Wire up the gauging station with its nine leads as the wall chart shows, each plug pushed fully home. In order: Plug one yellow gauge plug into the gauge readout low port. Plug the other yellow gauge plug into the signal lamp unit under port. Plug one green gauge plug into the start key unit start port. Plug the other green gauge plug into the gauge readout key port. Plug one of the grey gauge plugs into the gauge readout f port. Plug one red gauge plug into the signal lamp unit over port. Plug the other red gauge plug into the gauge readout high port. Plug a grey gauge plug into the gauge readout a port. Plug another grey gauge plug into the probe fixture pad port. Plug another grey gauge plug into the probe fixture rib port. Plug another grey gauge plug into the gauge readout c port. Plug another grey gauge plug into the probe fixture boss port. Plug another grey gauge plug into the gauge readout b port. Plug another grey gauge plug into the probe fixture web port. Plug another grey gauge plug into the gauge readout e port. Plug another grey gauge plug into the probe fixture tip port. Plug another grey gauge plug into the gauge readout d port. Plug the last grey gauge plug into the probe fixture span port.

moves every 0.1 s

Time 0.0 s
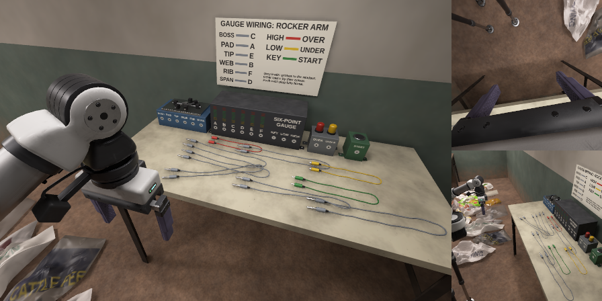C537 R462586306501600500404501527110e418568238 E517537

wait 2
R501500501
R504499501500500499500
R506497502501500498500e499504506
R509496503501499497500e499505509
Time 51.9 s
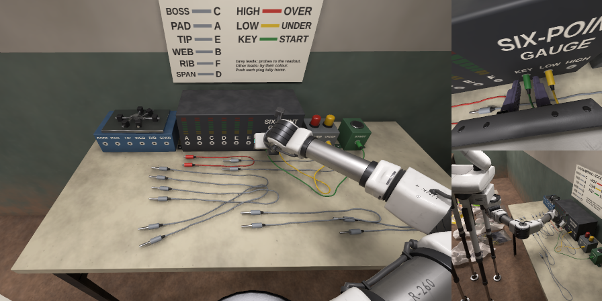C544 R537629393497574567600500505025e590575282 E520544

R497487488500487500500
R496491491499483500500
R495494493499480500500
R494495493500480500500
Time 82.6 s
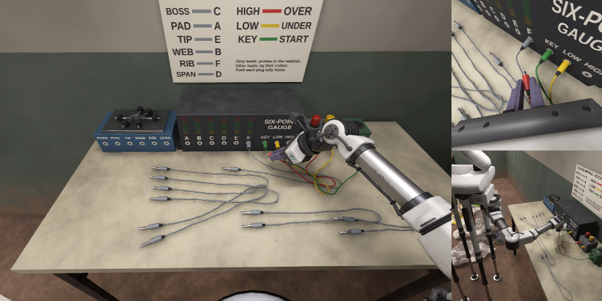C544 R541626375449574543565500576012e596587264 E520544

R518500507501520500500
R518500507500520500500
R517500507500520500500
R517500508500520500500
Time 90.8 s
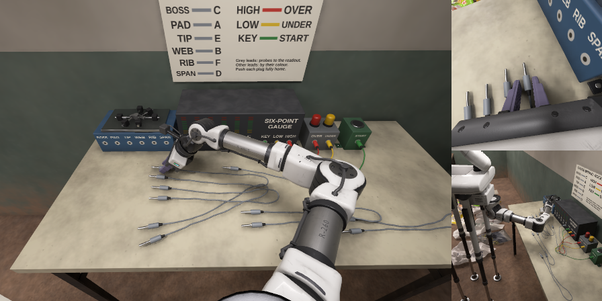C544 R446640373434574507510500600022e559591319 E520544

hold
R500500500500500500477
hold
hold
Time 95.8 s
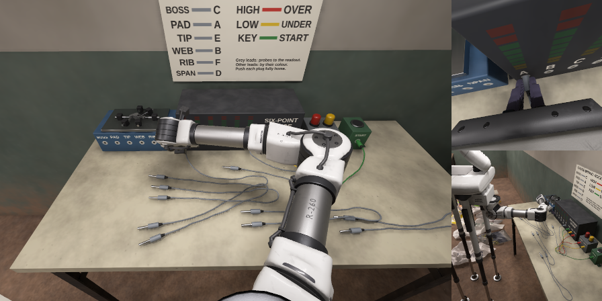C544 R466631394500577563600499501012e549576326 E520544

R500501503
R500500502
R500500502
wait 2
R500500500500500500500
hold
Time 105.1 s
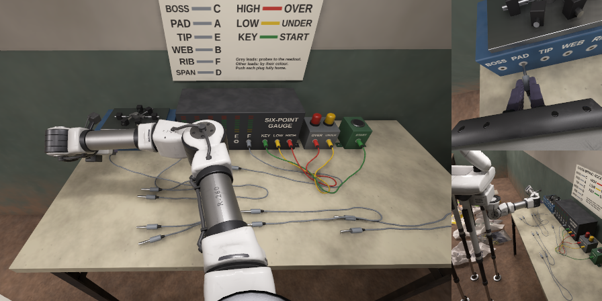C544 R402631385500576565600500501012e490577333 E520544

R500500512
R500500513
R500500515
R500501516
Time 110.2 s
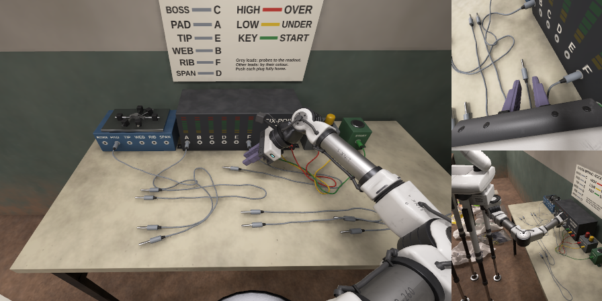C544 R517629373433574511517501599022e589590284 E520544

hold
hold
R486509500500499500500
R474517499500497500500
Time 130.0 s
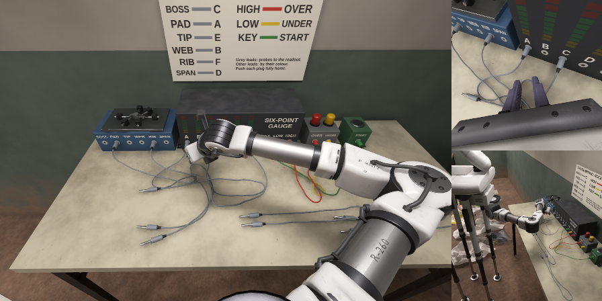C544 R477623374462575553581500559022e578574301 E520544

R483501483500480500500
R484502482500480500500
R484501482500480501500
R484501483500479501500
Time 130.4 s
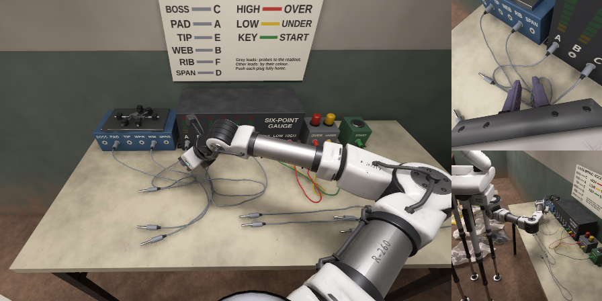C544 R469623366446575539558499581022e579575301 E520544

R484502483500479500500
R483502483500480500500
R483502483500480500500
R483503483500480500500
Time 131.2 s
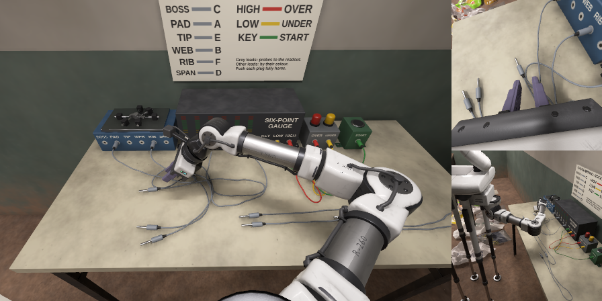C544 R455626353433574504505499600022e573585307 E520544

R493507497500493500500
R497504499
hold
hold
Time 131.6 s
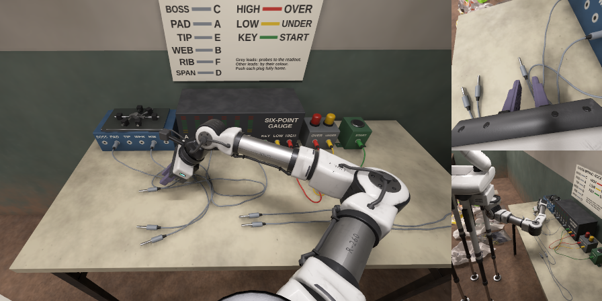C544 R453628352433574500499499600022e571587309 E520544

R482500498500496500500
R464501495500491500500
R459511493499488500500
R468521495499489500500
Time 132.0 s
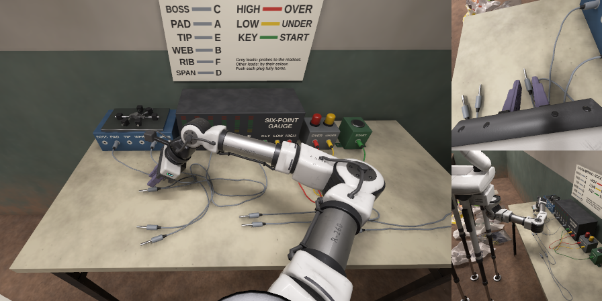C544 R442630350433574492488500599022e562588316 E520544

R484526497500493500500
R498523500
R509514502
R514505503500500500500
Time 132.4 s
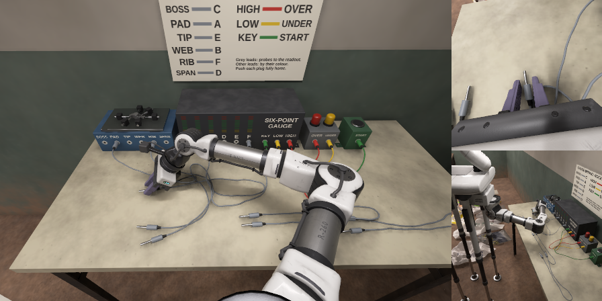C544 R439639350434574488482500598022e559593318 E520544

R515501502
R514500502
R506501501
R498501500
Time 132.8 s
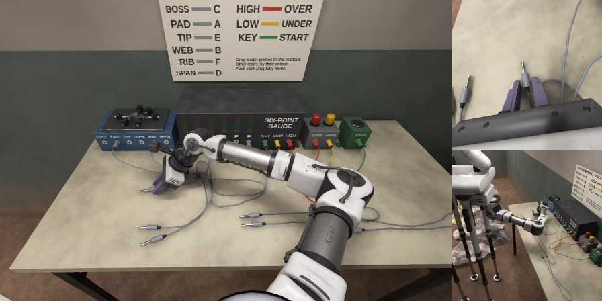C544 R444639351434574488482500598022e562594316 E520544

R495501500
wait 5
R499501499
hold
hold
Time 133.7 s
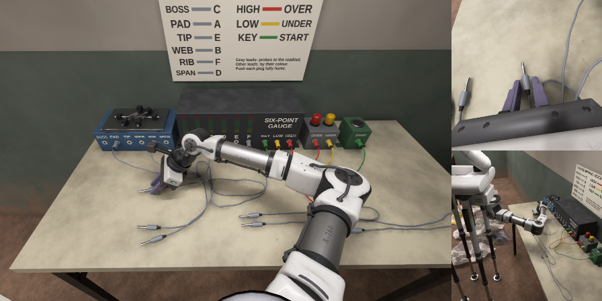C544 R443639351434574488482500598022e561594316 E520544

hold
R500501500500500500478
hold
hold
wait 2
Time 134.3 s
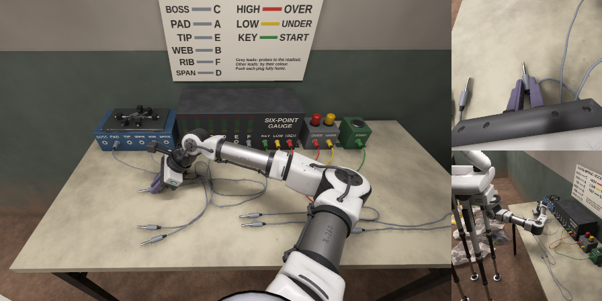C544 R443639350434574488482500598012e561594316 E520544

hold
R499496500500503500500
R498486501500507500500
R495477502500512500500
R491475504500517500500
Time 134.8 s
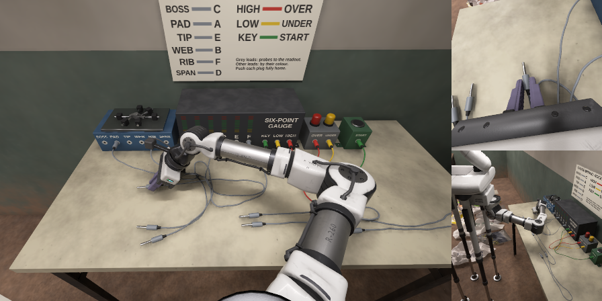C544 R442634351433574494491500600012e562590316 E520544

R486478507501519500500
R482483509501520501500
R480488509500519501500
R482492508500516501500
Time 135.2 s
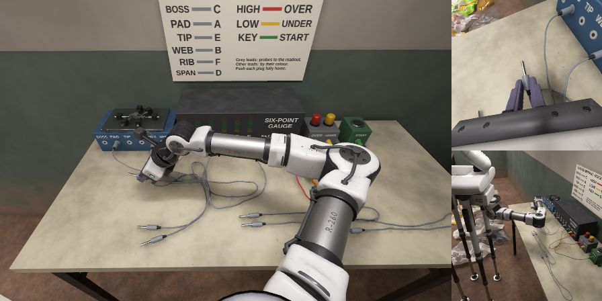C544 R436627354434574512519500598013e559579319 E520544

R487495506500511500500
R494498503
hold
hold
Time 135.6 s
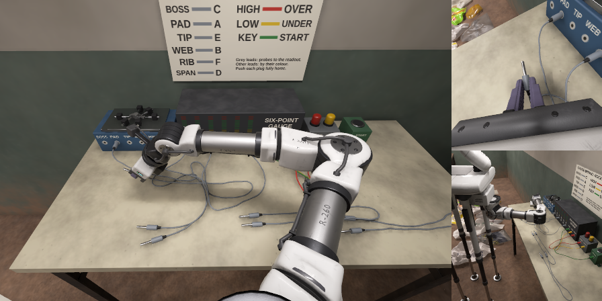C544 R432626356436575519528500596012e556576321 E520544

hold
hold
R491500504501505500500
R482500509501510500500
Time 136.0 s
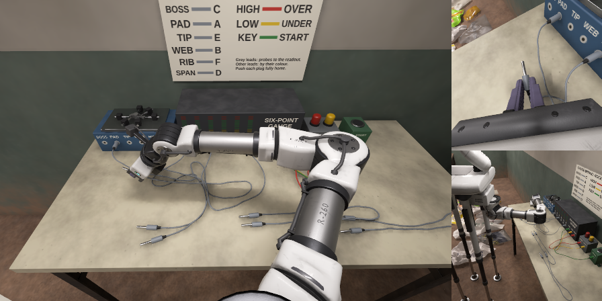C544 R430626357437574522532500595012e555575322 E520544

R476500511500515500500
R476499511500519501500
R476499511501520501500
R476499511501520501500
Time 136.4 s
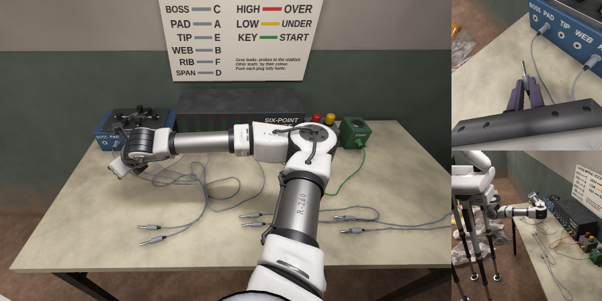C544 R421626361443574535553500585012e543574328 E520544

R476499511500521500500
R476499511500521500500
R476498511501520500500
R477498512501520501500
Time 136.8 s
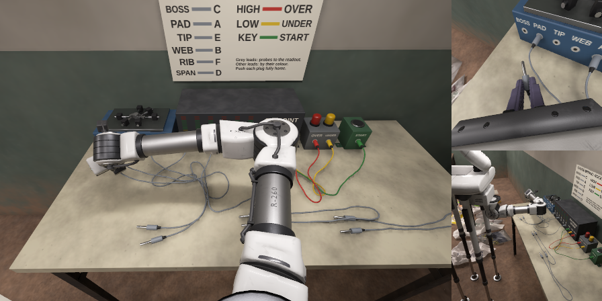C544 R410626366458575551577500564012e526576333 E520544

R477499511500521501500
R477499511500521501500
R477499511501520500500e452496502
R477500512501520500500
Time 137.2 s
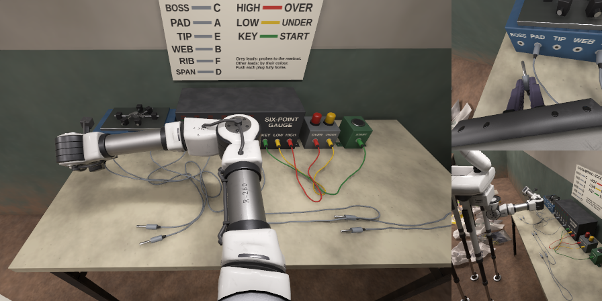C544 R402625370472575560591500541012e507575335 E520544

R478502513500520500500
R479502515500520501500
R483506516500519501500
R486508517501518500500
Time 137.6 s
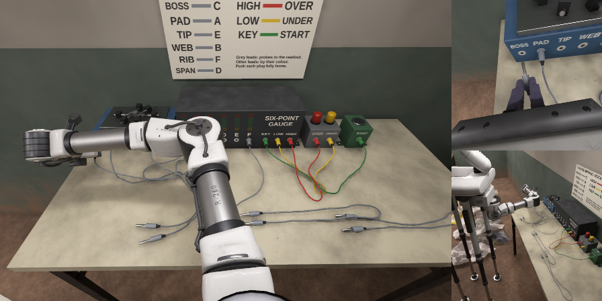C544 R393626376490575565599500514012e488575333 E520544

R491510516501513500500
R495510514500507500500
R499507510
hold
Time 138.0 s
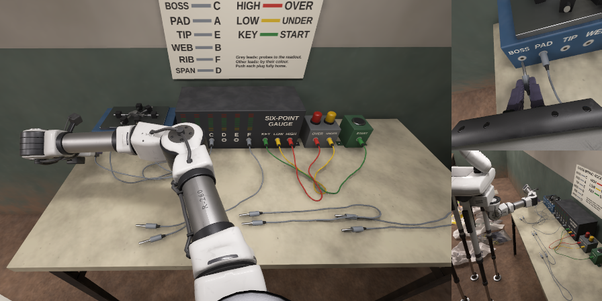C544 R391630382499575566600500501012e480577331 E520544

hold
hold
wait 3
R500499503499501500500
R500499507498502500500
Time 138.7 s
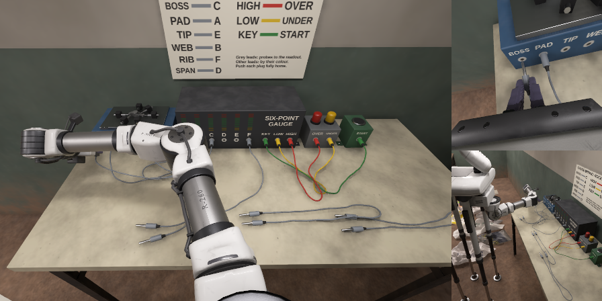C544 R391630382500576565600500500012e480577331 E520544

R499499509
R499500509
R499500510
R500499515
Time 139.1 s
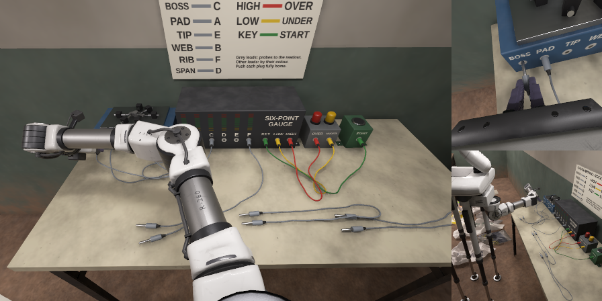C544 R391630385501578563600499499012e478578330 E520544

R500498520
R501497524
R501498524
R502497523
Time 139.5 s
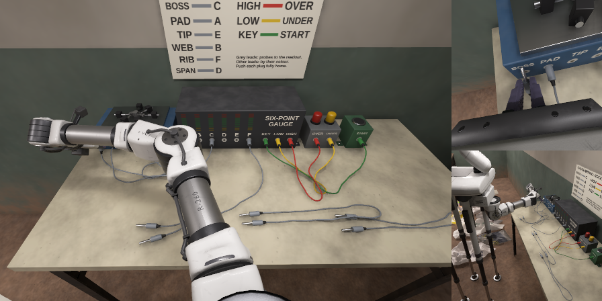C544 R390630391500577563600500500013e477578330 E520544

R502498516
R501498510
R501499508
hold
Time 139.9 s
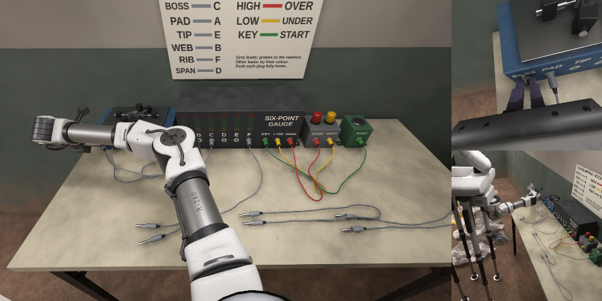C544 R390630393500577564600500500012e476578329 E520544

R502498502
R502498498
R501498497
hold
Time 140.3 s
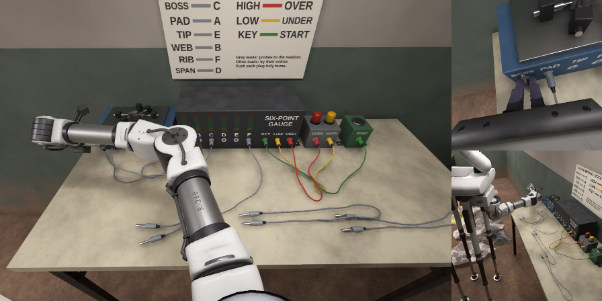C544 R391630392500576565600500500012e477578330 E520544

hold
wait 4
R500500495
R500501490501499500500
R500500487
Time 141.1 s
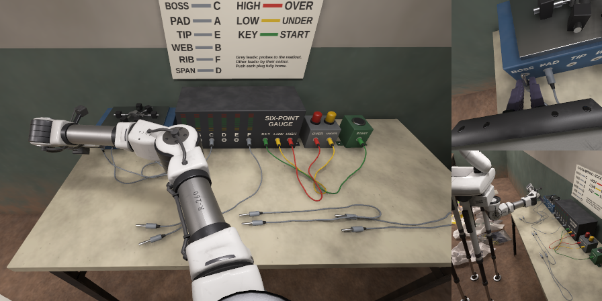C544 R391630391500576565600500500012e477578330 E520544

R501500487501499500500
R500500487501499500500
R500501488
R500501493501500500500
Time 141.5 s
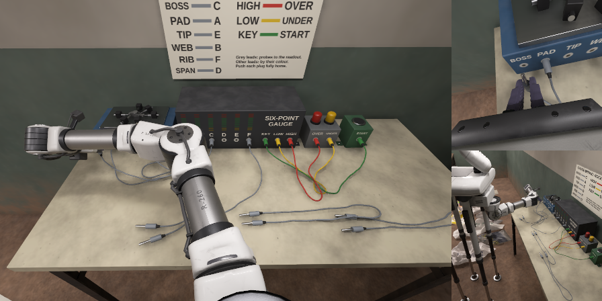C544 R391629385499575566600500502012e479578331 E520544

hold
hold
R500500500
R500499498
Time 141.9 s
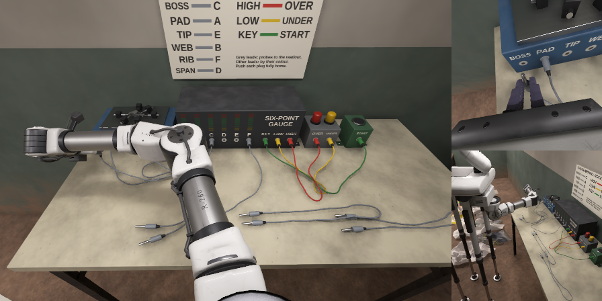C544 R391630384499574567600500501012e479578331 E520544

R498491490
R495484481
R488484471
R482490465
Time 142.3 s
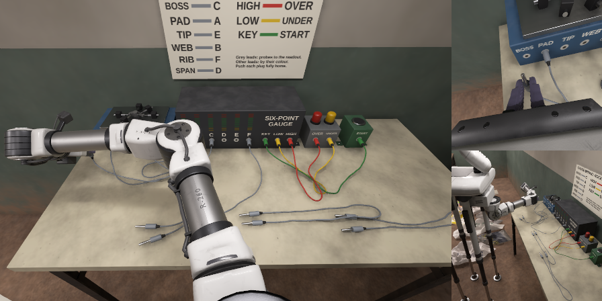C544 R388624375499574567600500502012e478575330 E520544

R477502463
R477513466
R481525474
R488530484500500501500
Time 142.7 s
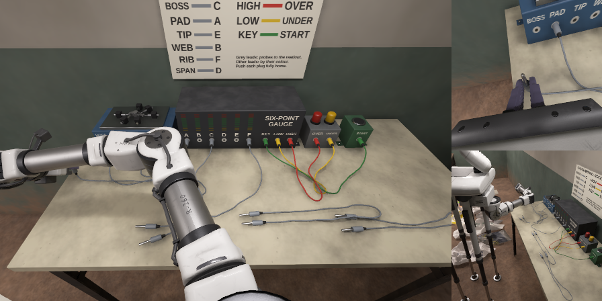C544 R379631363499574567600500501012e469577327 E520544

R494528493
R499523497
R501518498
hold
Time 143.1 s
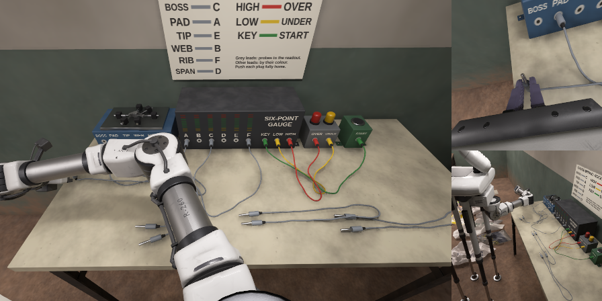C544 R378634362498572569600501501012e467581326 E520544

hold
hold
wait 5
R499502501500500500500
hold
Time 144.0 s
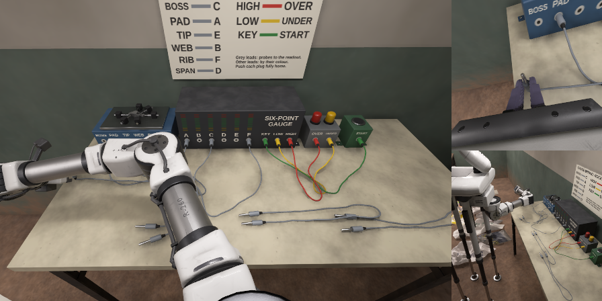C544 R378633362498571570600502501012e468580326 E520544

hold
hold
hold
hold
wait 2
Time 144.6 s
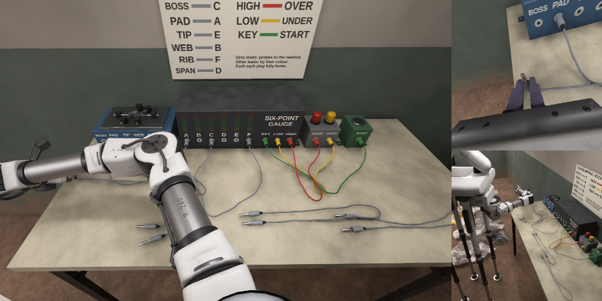C544 R378633362498571570600501501012e468580326 E520544

R500501500500500500500
hold
hold
hold
R500500500500500500500
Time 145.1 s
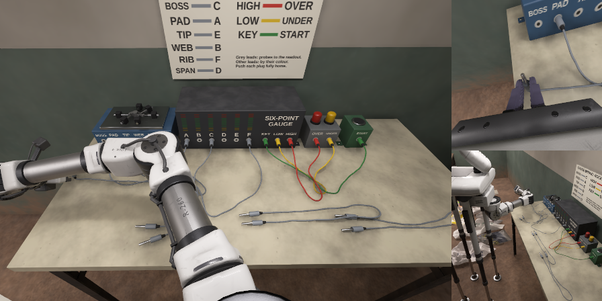C544 R378633362499571570600501501012e468579326 E520544

hold
hold
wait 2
R500502500500500500510
hold
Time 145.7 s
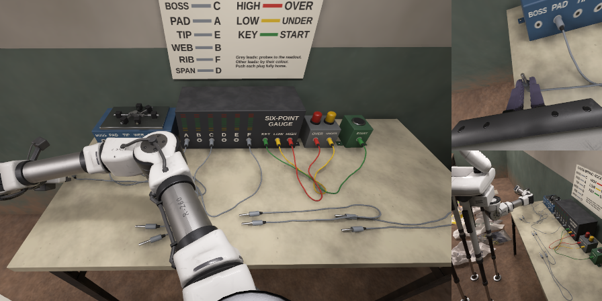C544 R378632362499571571600501500012e467579326 E520544

hold
hold
hold
R500500501
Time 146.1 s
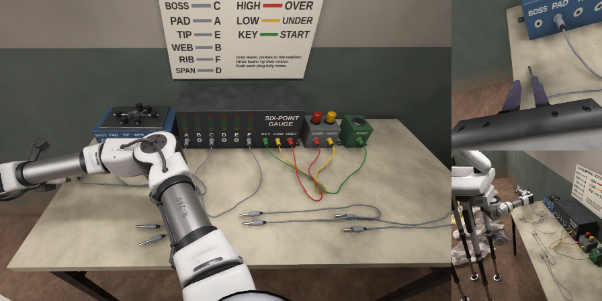C544 R378633362499571571600501500022e467579326 E520544

hold
hold
hold
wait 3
R500499500
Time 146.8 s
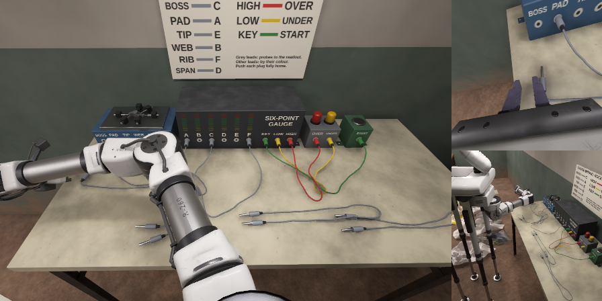C544 R378633362499571571600501500022e468579326 E520544

hold
hold
hold
R507510498498504500500
R514519497497509500500
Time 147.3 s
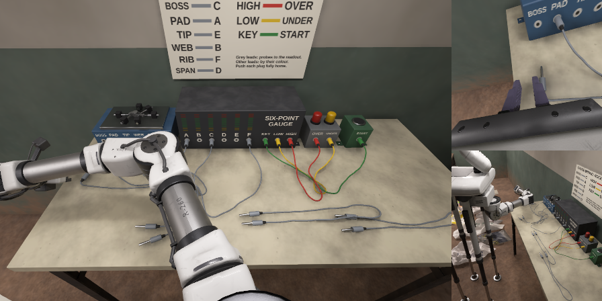C544 R379633362500571570600501499022e468580326 E520544

R518518497497512500500
R517512498497512500500
R513519499496508499500
R507526500
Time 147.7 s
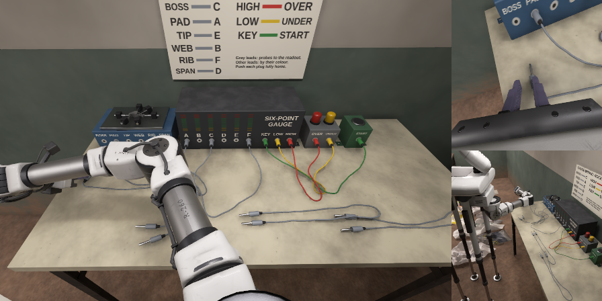C544 R385636362511573568599501484022e467582326 E520544

R504530501497501500500
R502533501
R501533501
hold
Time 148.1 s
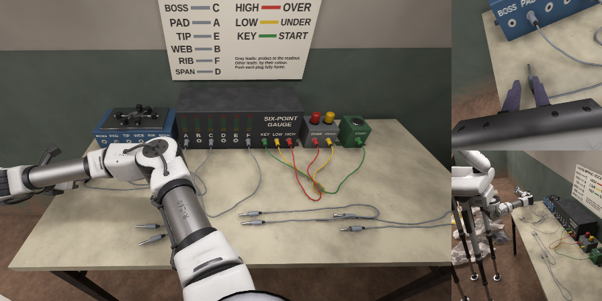C544 R386637362513571569598500482024e467583327 E520544

R497504503500500500500
hold
hold
hold
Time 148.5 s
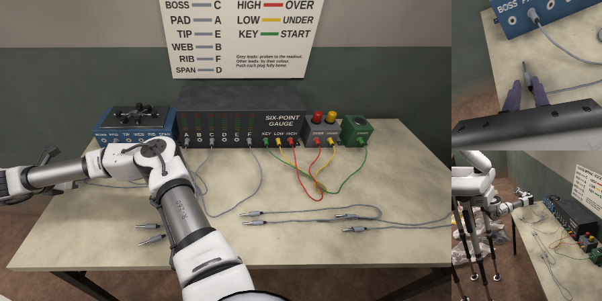C544 R386637361514571569598499482022e467582325 E520544

hold
hold
hold
hold
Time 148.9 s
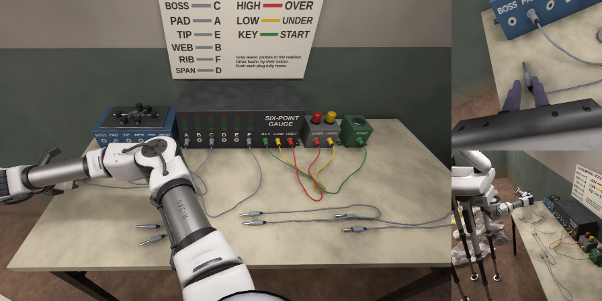C544 R386637361513571569598500482022e467582325 E520544

R501500500499499500500
R502500502498497501500
R503500503497496501500
R503500504497496501500
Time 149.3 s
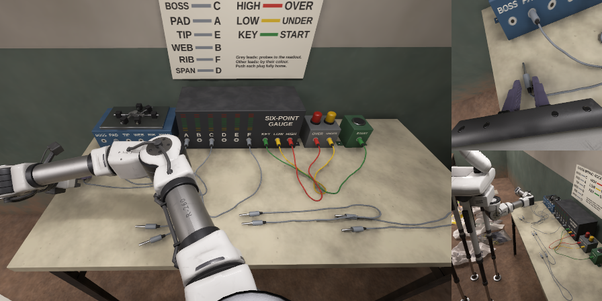C544 R387637362510573568599500484022e470582327 E520544

R502501503497497501500
R501504502
R501506501
R500507500
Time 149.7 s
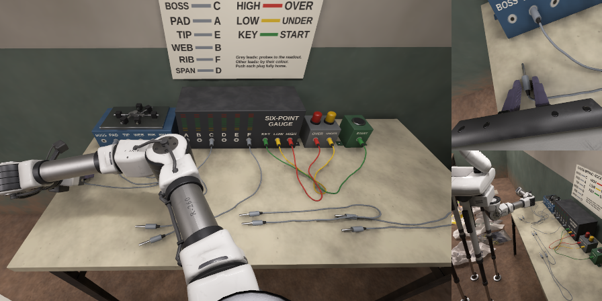C544 R388638363507575566599501488022e472583328 E520544

R500505500
R500500500
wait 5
R500500500500500500477
hold
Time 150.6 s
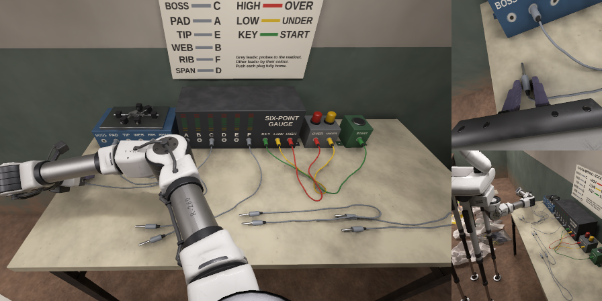C544 R388639363508575566599501488022e472583328 E520544

hold
hold
hold
R501491500500499500500
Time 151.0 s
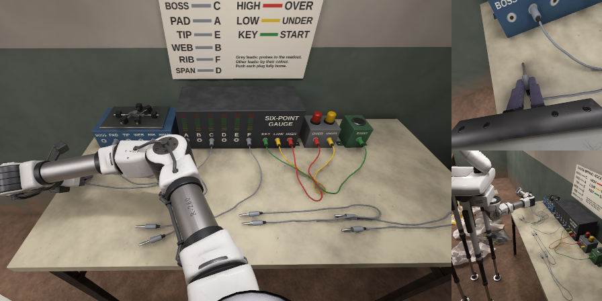C544 R388639363508575566599501488012e472583328 E520544

R501477501500497500500
R503466508500495500500
R506463517500494500500
R508477528500494500500
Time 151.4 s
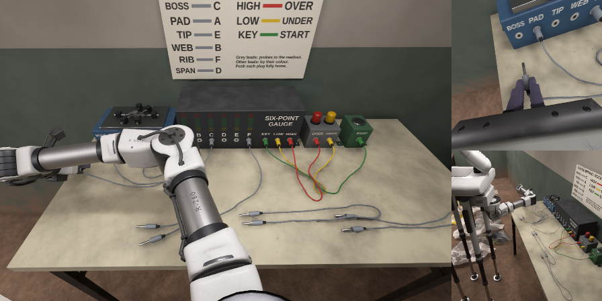C544 R389627367503575566600501494012e476577330 E520544

R508498536499493499500
R506512535500495499500
R503515526500497500500
R501510514
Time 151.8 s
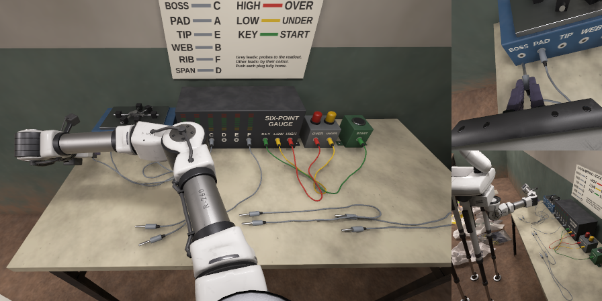C544 R391629379499575566600500501012e480577331 E520544

R500505506
hold
hold
R500499500
